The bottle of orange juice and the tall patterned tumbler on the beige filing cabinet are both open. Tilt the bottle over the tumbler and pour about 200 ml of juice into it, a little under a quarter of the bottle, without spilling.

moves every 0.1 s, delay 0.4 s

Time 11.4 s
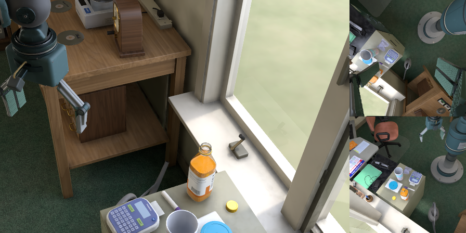C543 R437688445500600500406500535164e294543428

hold
R502502502499499500500
R505504505499498499500
R511509511497497498500
R517515518495495497500
R525521525493492496500
R529524529491490495500
R532527533491490494500
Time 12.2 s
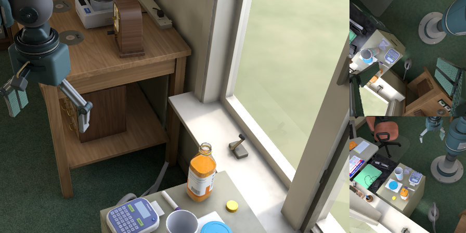C543 R438689447501600499406502533164e296543428

R533528533491490494500
R533528532490489495500
R533528533490489496500
R533527532490490496500
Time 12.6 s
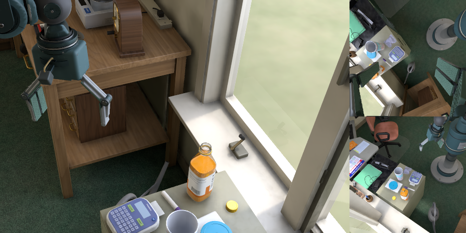C543 R449699459509599486403511520164e311543430

R534528532490490497500
R534529531490490497500
R533529531490490497500
R533528530489490498500
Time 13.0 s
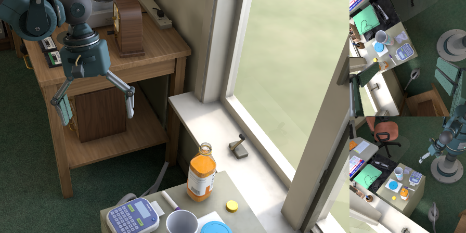C543 R462710471518595473402519504164e334546441

R533528529489491498500
R533529527489492498500
R534529526489492498500
R535530525488492499500
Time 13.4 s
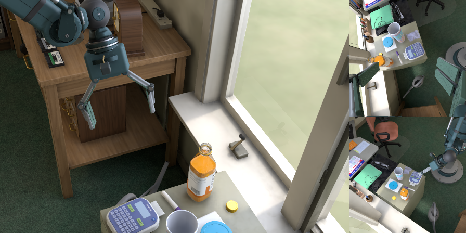C543 R479725488529587459404523482164e356554458

R534530522488492500500
R535531521488492500500
R536532517488492499500
R537534513487493499500
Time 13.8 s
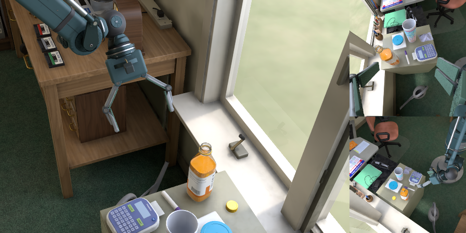C543 R494738500537577448408521466164e376568476

R538534506487493500500
R537533500488493500500
R530528490489494500500
R522521487491496500500
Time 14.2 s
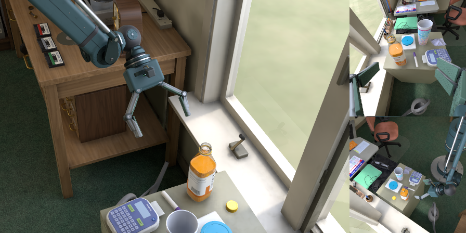C543 R507750508543567439412514454164e392587492

R514513488494497500500
R508507491497498500500
R503502495
hold
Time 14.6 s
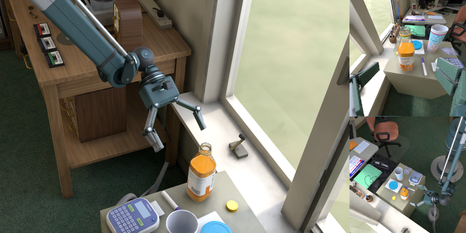C543 R524766507549553431417502444164e407608502

hold
hold
R502503497
R506507492500500500477
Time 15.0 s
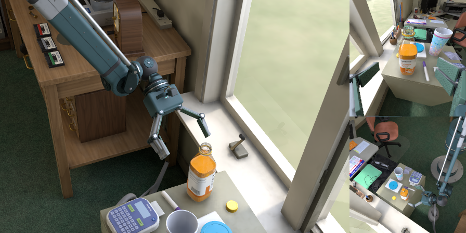C543 R527769504550550429419500442164e411614502

R511513485
R515517479500500500460
R518520474500500500460
R518520474500500500460
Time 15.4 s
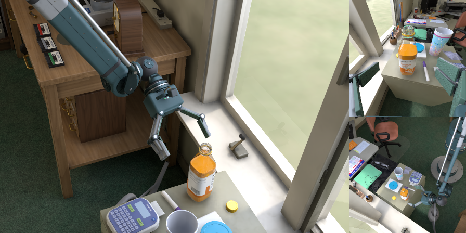C543 R528770503550550430419500442164e411614502

R515517477500500500470
R512513482
R508508488
R505505493
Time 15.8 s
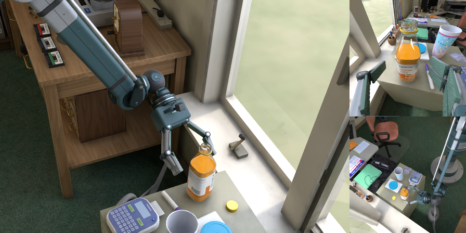C543 R535777494550550429419500442124e417620499

R502502498
hold
R500500500500500500462
R500500500
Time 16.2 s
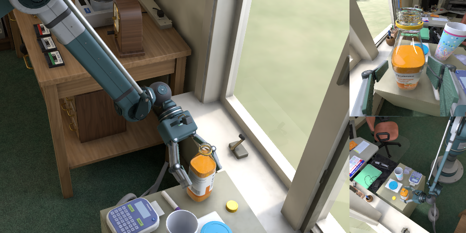C543 R540783486550550429418500442112e423625495

hold
hold
hold
R500500501500500500492
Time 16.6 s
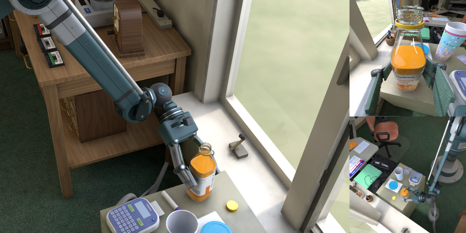C543 R541783486550550429418500442081e423626495

hold
hold
R500495500
R500489500500500500504
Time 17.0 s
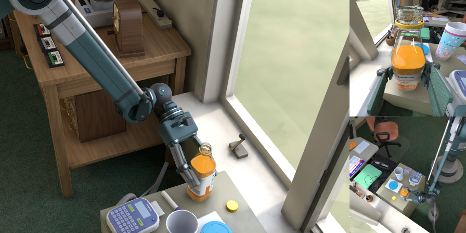C543 R541783486550550429418500442070e423626495

R499477499
R500468499501501499500
R500459495503504498500
R501457491506506496500
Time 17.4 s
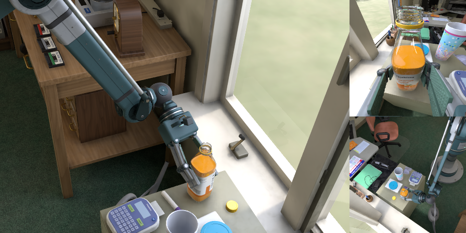C543 R541782486550550429418499442070e423625495

R501466488509507494500
R502479487511507492500
R503487485512507490500
R502489483512507490500
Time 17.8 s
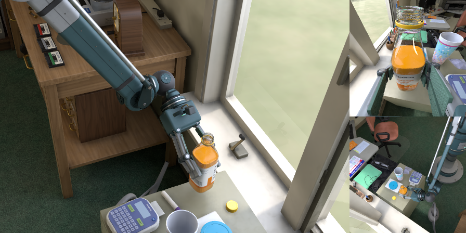C543 R541768484547552429416503446070e419615491

R503493480512507491500
R504496478512507491500
R504499475512507490500
R504500473512507489500
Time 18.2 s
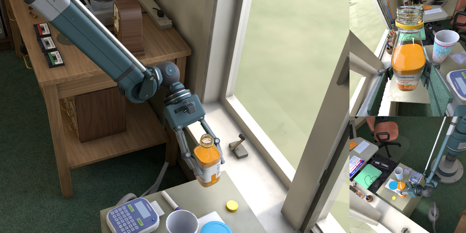C543 R542759478547560435412523458070e414603483

R505502471511506489500
R505503471511506490500
R504502473509506492500
R503501477507505493500
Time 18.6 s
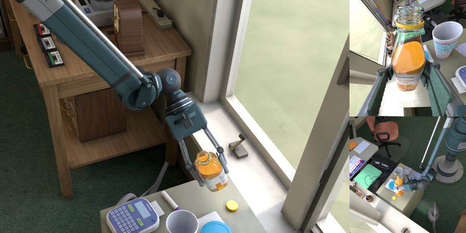C543 R544759468549565442413543474070e413597474

R502500485505504495500
R501499491503503497500
hold
hold
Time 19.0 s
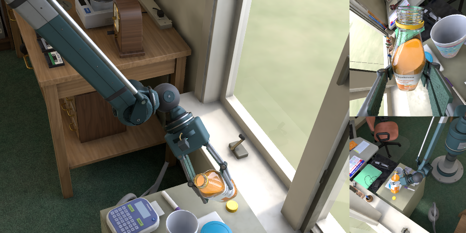C543 R547761456553566447418556488070e414595465

R499498501
hold
hold
R500500502502500498500
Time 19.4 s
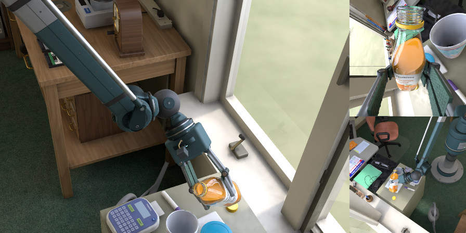C543 R548761451554566448421561495070e415594462

R502502502504500495500
R502505501506500493500
R501507501508500491500
R499507499509499490500
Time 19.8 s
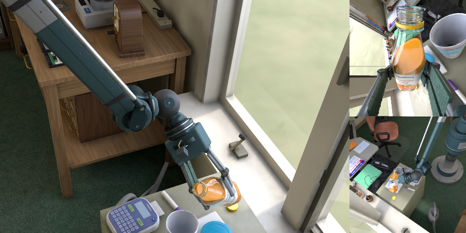C543 R548762452555566448421561495070e415595462

R497506498510500490500
R497503497511500490500
R498500499510500490500
R499497500509500491500
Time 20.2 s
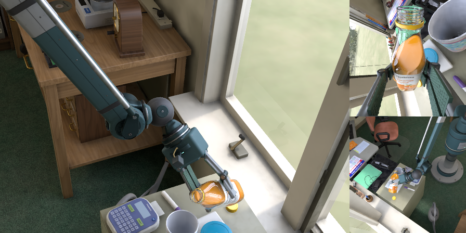C543 R549765452563564455429571501070e416596461

R500495502508501492500
R501493501507501493500
R501493502505500494500
R500493501504500495500
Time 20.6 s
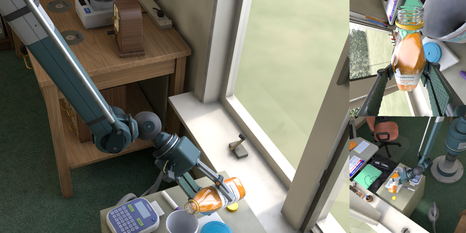C543 R548767451573559466442580513070e418596458

R499493501504500495500
R500493500504500496500
R500493500504500496500
R500493501503500496500
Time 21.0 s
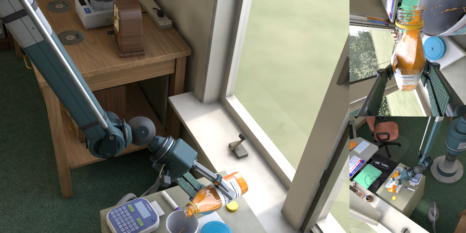C543 R549765452579554471450584521070e418596457

R499494501503500497500
R499495500502500497500
R499495500502500497500
R500496500502500498500
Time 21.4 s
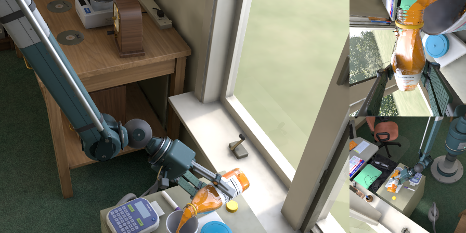C543 R549763452582551474455585527070e418595455

R500495500502500498500
hold
R499497500501500499500
R499497500501500499500
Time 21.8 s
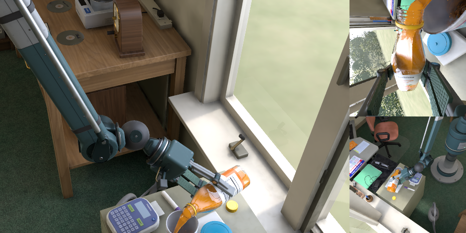C543 R549761452584549476459586529070e418595455

hold
hold
hold
hold
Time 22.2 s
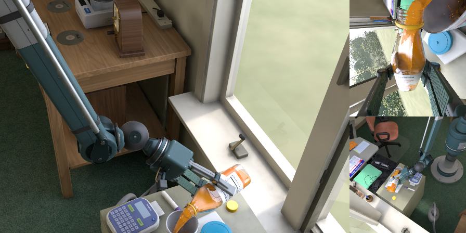C543 R549760452585548477460586531070e417595454

hold
hold
hold
hold
